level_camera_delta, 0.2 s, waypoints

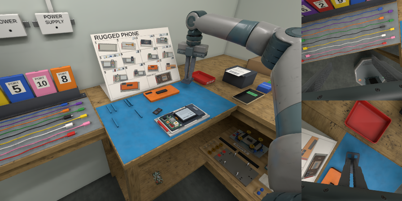R 193 326 691, 0 100 0, 83 0 -56, 9. L -454 157 236, 0 100 0, 88 0 47, 128. Base. Head -28 34. Camera 384, 0 56 83, 100 0 0

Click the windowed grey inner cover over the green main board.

R470496426500466500497 L500500500500500500500 B500500500
